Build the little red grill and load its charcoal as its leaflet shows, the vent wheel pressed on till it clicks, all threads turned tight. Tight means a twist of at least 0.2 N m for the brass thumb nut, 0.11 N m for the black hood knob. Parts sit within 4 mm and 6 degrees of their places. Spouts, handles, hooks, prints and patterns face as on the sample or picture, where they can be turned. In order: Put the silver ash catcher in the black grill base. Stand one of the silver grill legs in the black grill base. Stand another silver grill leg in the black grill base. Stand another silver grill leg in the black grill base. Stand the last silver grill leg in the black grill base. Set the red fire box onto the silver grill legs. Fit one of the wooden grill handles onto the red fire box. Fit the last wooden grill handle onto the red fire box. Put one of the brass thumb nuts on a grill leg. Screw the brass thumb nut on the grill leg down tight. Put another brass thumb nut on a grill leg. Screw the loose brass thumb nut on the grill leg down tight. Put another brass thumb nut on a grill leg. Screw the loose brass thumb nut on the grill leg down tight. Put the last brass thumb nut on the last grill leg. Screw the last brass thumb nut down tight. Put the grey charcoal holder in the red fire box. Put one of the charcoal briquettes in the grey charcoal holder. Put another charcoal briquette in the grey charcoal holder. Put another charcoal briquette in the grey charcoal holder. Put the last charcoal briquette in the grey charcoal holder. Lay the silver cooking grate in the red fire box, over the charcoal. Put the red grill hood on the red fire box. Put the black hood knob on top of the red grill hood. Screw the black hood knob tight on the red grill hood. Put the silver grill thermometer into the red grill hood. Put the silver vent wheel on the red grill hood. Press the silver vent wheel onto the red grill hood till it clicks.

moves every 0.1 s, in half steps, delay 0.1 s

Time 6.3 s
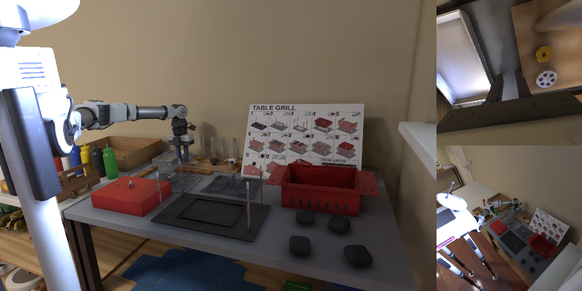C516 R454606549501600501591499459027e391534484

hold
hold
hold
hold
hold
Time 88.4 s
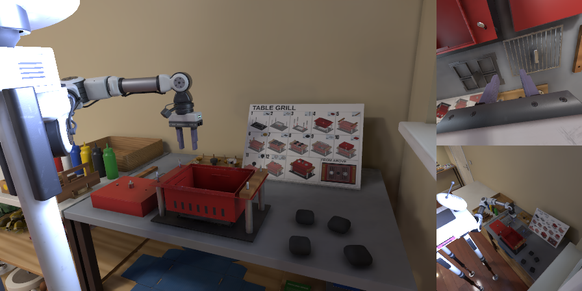C516 R467572483501600499409501543044e379514479

R411534568
R408536565
R408540560
R407542558
R407544556e438530467
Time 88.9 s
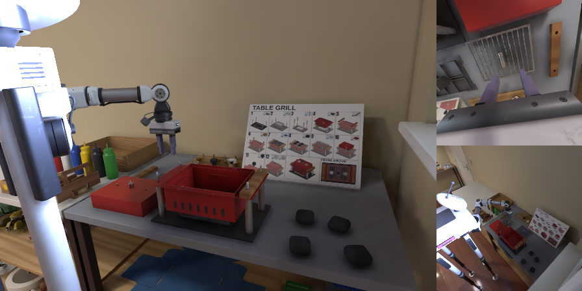C516 R445581499501600499410501543044e360520473

R405544555e442532466
R408546554
R414542550500502500500
R423538542
R440528531
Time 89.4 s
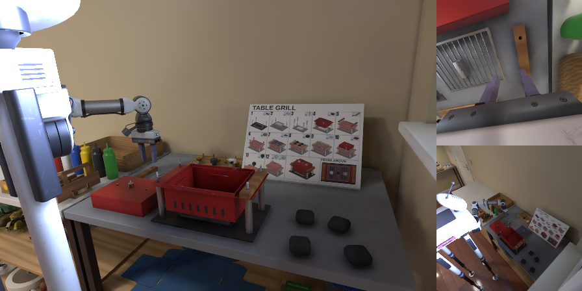C516 R423592513501600499410502543044e347527465

R461518520
R481510510
R494504504
hold
hold
hold
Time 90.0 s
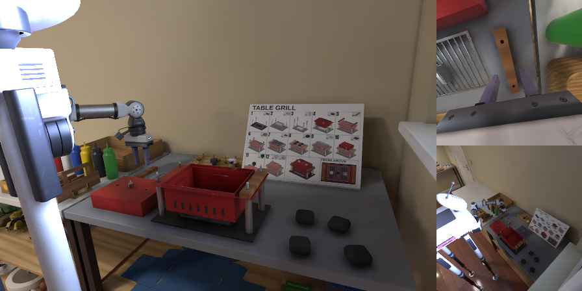C516 R416596516501600500410501543044e343529463

hold
R500512500
R500526500
R500540500502498501500
R500542500
R501536498
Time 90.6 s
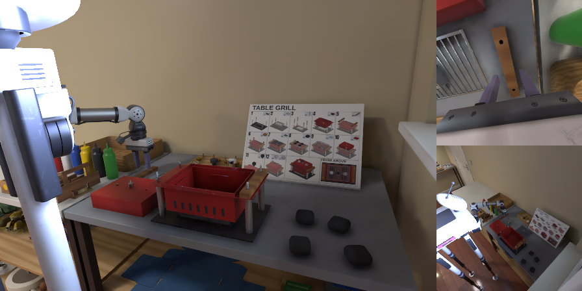C516 R416602516501600501410501543044e343532463

R500524500
R500514500
hold
hold
R500498500500500500460
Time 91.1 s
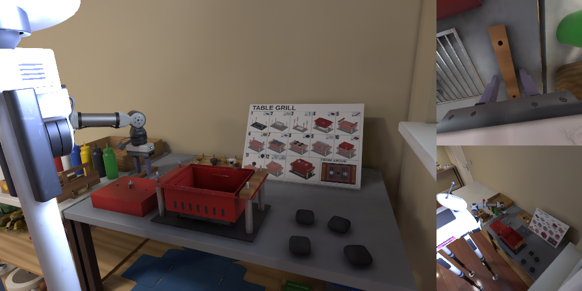C516 R416606516501600501410501543044e343534463

R500498500500500500460
R500500500500500500460
hold
hold
R500500500500500500467
hold
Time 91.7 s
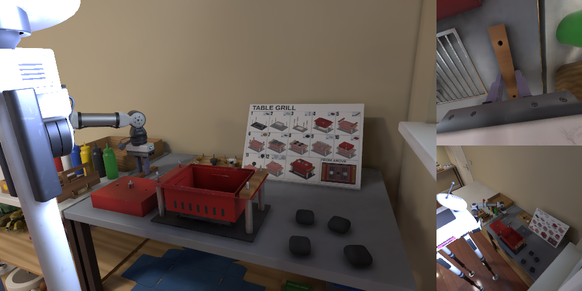C516 R416606516501600501410501543026e343534463

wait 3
R500478500
R503456499
R509430488
R517422470
R533428444
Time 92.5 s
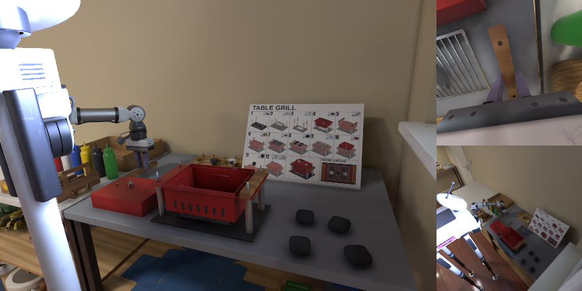C516 R417596515501600501410501543025e343527462

R548442420e501474498
R559454407
R560458405
R561462403498498499500
R560460405
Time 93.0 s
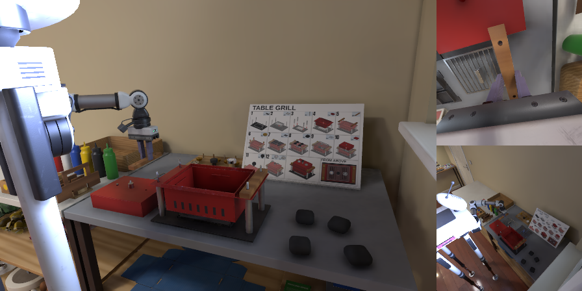C516 R428584496501600501410500543025e344522462

R561462403
R561462403
R561462403
R561460403
R561462403
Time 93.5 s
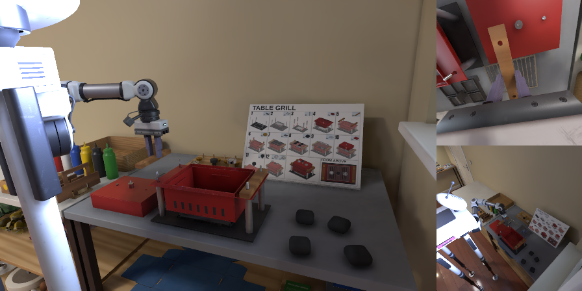C516 R444573469500600500409500542025e355512468

R558462404
R556464410498498499500
R551468419e573470522
R540476438
R526484458
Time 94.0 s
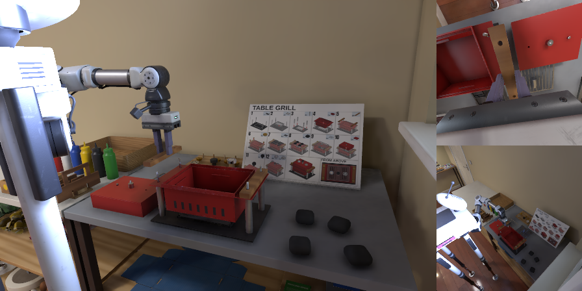C516 R456565449500600500409500541025e369504473

R512490479
hold
hold
hold
hold
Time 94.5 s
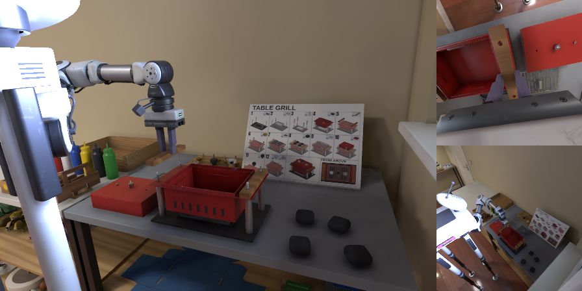C516 R459563443500600499409501541025e374502474

R502514501
R502528501
R500532500
R499528502
R500522500
R500522500
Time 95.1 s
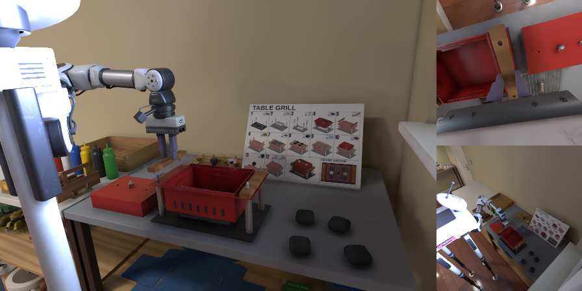C516 R459568443500600499409501541025e375504475

R500526500
R500534500
R500534500
R500528500
R500516500
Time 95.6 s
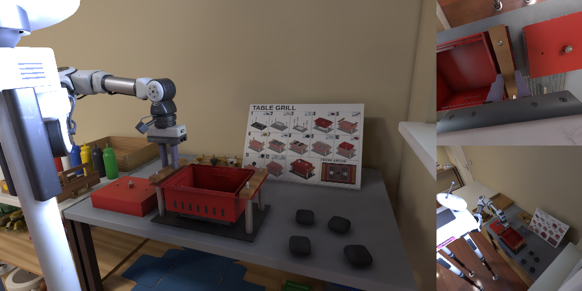C516 R459576443500600499409501541025e376507477

hold
hold
R500504500501500498510
R500504500501500498504
hold
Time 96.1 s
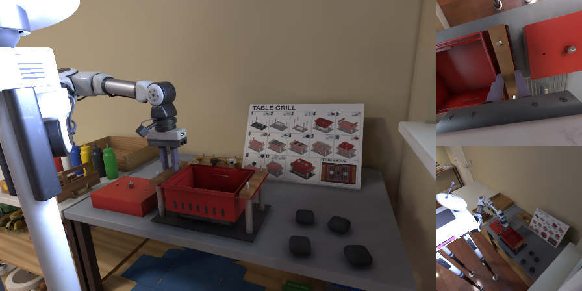C516 R459577443501600499409501541025e375507477

hold
hold
hold
hold
hold
R500486500
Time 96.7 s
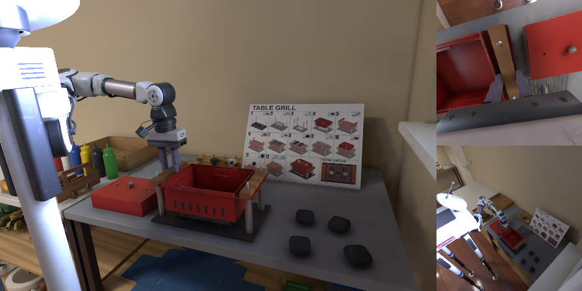C516 R459577443501600499409501541029e375508477

R500470500
R500454500
R498446499
R500448500e494484494
R500456500e498488495
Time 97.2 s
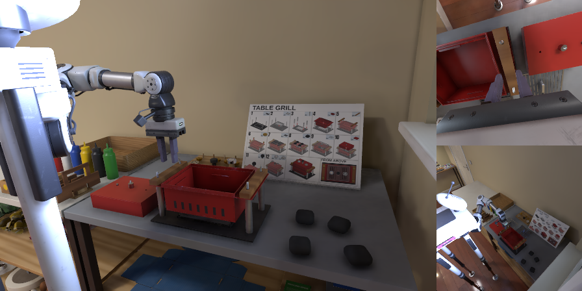C516 R459568443501600500409501541029e374504475

R500474500e503494497
hold
hold
hold
B500497500
B499490499
